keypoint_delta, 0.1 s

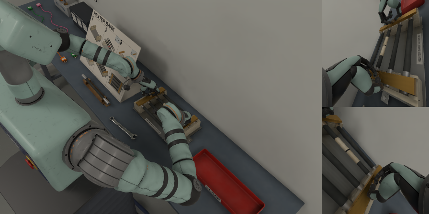R 84 952 682, 0 100 0, 75 0 66, 5, tips 15 26 90, 15 52 92, 5 36 62. L -62 952 862, 0 100 0, -100 0 -2, 6, tips 14 -27 91, 15 -54 91, 6 -36 61. Base. Camera 1011, -1 77 64, 100 1 0

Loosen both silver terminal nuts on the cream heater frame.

R500501500504499503496499497t500502500i501495500m500500499 L500501500505499500496499501t500497500i500500500m500500502 B500500500
